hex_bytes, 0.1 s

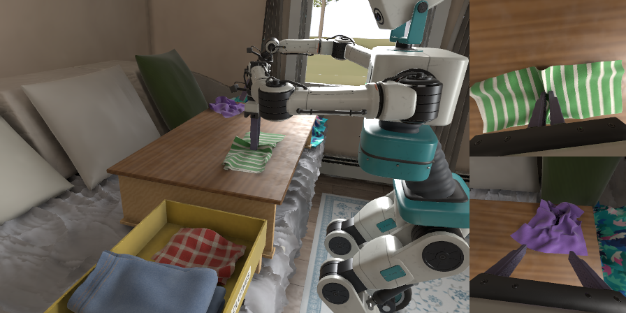R 68 342 1573, -38 91 18, 43 0 91, 110. L 77 414 1083, 0 100 0, 31 0 95, 9. Base. Camera 1184, 1 39 92, 100 -2 0

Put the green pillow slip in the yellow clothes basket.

80080080080080080023C8007FF7AD800800800F7B800800800
